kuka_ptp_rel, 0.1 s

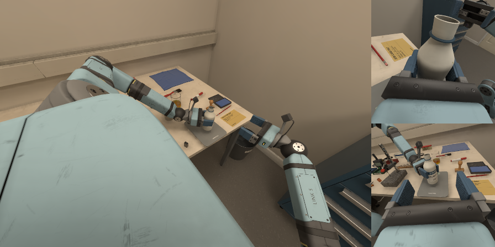R joints 36 -5 -46 77 -79 54 -71, 540 222 182, -18 98 0, 98 18 1, 94. L joints 33 82 -77 113 -120 -32 2, 487 394 110, 76 -65 -6, -65 -76 0, 56. Torso joints 276. Camera 112 67 577, 38 58 -72, 84 -55 0

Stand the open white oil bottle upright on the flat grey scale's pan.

R: PTP_REL {A1 0.03, A2 -0.01, A3 0.00, A4 0.01, A5 0.01, A6 0.00, A7 0.05}
L: PTP_REL {A1 3.69, A2 -0.42, A3 -4.54, A4 -0.58, A5 0.86, A6 -0.90, A7 -0.86}
L: GRIP(46.7)
